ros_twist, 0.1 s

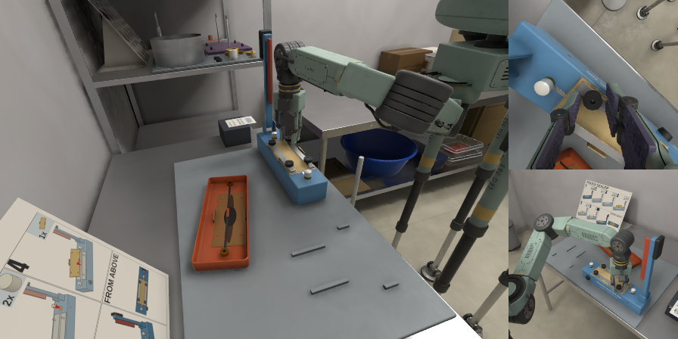R 642 -82 906, 0 0 -100, -83 55 0, 34. Base. Camera 749 674 1281, 2 -84 -55, -100 2 -6

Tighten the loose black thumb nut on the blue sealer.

twist: {linear: {x: 0.000, y: 0.000, z: 0.000}, angular: {x: -0.02, y: 0.00, z: 1.91}}
gripper: {position: 0.034}
cmd_vel: {linear: {x: 0.000, y: 0.000}, angular: {z: 0.00}}
